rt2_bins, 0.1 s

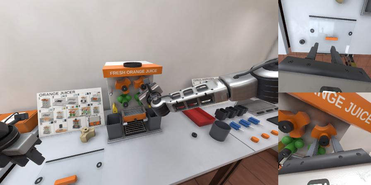R 626 -82 345, 99 17 0, 13 -79 59, 42. L 353 341 193, 15 0 -99, 0 -100 0, 42. Base. Camera 132 -8 542, 90 -8 -42, -9 -100 0

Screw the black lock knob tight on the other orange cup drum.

0 128 128 128 90 122 129 158 128 128 128 128 128 128 159 128 128 128
